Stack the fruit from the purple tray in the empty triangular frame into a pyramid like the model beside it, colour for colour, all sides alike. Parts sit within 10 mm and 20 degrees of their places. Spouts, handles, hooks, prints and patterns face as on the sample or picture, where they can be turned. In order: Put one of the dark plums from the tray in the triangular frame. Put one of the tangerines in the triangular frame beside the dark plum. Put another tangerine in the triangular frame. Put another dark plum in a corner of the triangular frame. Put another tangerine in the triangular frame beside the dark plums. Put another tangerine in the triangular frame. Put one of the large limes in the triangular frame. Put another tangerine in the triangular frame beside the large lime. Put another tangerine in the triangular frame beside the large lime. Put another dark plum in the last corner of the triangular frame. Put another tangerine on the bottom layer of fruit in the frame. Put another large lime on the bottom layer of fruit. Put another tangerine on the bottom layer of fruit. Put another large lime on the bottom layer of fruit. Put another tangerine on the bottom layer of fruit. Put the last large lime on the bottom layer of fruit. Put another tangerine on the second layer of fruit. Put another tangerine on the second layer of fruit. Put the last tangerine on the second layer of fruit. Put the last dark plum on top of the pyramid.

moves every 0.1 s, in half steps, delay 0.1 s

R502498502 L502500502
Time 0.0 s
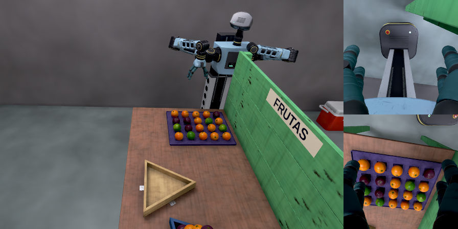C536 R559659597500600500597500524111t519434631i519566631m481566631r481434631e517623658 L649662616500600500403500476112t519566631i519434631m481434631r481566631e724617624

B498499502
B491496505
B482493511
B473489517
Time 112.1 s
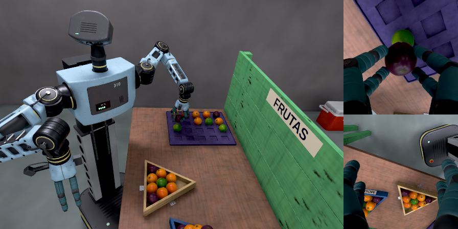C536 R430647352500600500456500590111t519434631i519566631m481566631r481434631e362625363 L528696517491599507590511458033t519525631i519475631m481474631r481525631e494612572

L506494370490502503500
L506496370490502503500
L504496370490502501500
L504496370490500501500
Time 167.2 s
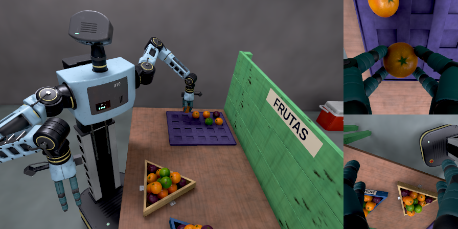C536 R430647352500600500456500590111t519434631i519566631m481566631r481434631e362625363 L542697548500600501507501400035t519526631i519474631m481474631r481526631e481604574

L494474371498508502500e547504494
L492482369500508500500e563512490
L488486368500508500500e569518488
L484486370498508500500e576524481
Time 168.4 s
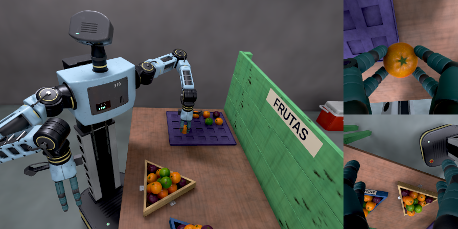C536 R430647352500600500456500590111t519434631i519566631m481566631r481434631e362625363 L531690482500600501492501400035t519526631i519474631m481474631r481526631e524618554

L441486384498508502500
L436486386498508500500e570534380
L432488389498508500500e557532367
L430488391500508500500e545530360
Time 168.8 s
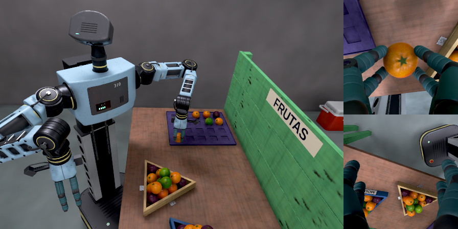C536 R430647352500600500456500590111t519434631i519566631m481566631r481434631e362625363 L521687461500600501487501401035t519526631i519474631m481474631r481526631e537625533

L426492393498508500500e531528358
L424496394498508500500
L421504396498508500500
L423514398
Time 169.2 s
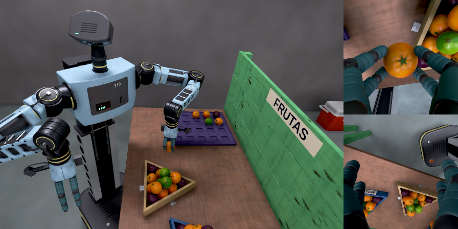C536 R430647352500600500456500590111t519434631i519566631m481566631r481434631e362625363 L507687439500600501482501402035t519526631i519474631m481474631r481526631e541630507

L432538411498504502500
L444562430
L466576459
L483574484
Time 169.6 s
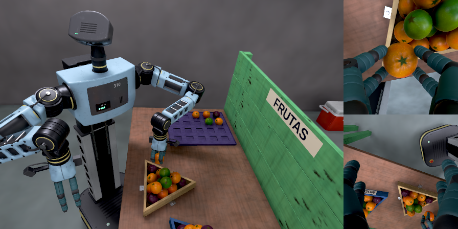C536 R430648352500600500456500590111t519434631i519566631m481566631r481434631e361625363 L496696425500600501480501402035t519526631i519474631m481474631r481526631e538636489

L496560500
L501544506
L502524504
hold
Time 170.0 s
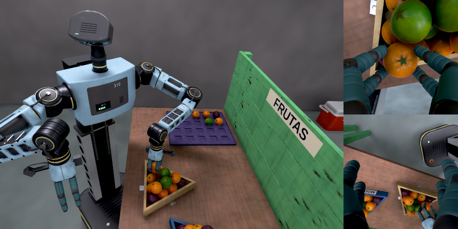C536 R430647352500600500456500590111t519434631i519566631m481566631r481434631e361625363 L495704425500600501480501402035t519526631i519474631m481474631r481526631e536640489

hold
hold
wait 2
L501500506
hold
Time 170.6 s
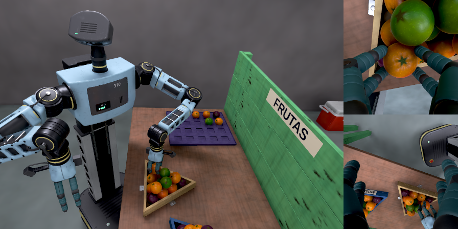C536 R430647352500600500456500590111t519434631i519566631m481566631r481434631e361625363 L496705425500600500480500402035t519526631i519474631m481474631r481526631e536640489

hold
hold
hold
Lt500497500i500505499m500505499r500496499
